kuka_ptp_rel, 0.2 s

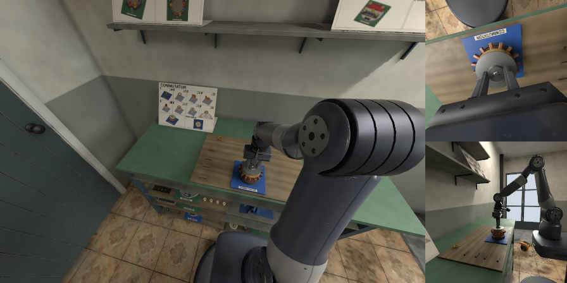R joints -10 26 99 0 55 6, 445 68 118, 0 0 -100, -6 100 0, 35. Torso joints 513. Base. Camera 20 171 690, 68 15 -72, 22 -98 0

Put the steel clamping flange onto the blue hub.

PTP_REL {A1 -0.07, A2 0.91, A3 0.59, A4 0.01, A5 -1.50, A6 0.06}
GRIP(0.4)
